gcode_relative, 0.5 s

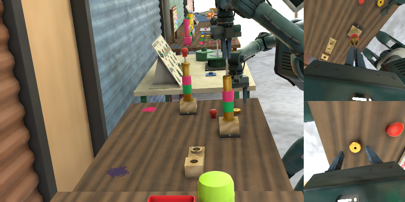R 305 -268 779, 0 1 -100, 97 24 0, 66. L 348 -26 1050, 1 0 -100, -94 -34 -1, 7. Base. Camera 362 1486 1339, 19 -94 -29, -98 -17 -10

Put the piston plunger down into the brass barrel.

T2 G91 G1 X0.5 Y0.1 Z-57.3 A0.0 B0.0 C0.0 S0.4
